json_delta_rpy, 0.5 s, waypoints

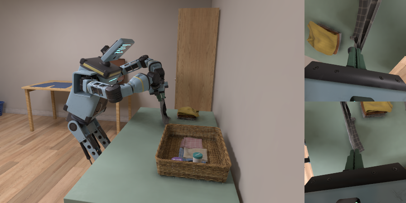R 577 -126 221, 18 46 -87, 98 0 20, 2. L 577 69 196, 21 -1 -98, -97 -10 -20, 2. Base. Camera 824 -1709 622, -18 95 -25, 98 19 1

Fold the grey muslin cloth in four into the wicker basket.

{"right": {"position": {"x": -15.8, "y": -19.9, "z": -1.3}, "rotation": {"roll": 0.0, "pitch": 0.0, "yaw": -0.3}, "grip": 0.00}, "left": {"position": {"x": -16.7, "y": -16.9, "z": -2.9}, "rotation": {"roll": 0.7, "pitch": 0.0, "yaw": -1.8}, "grip": 0.01}, "base": {"forward": 0.1, "left": 0.0, "turn_left": 0.0}}
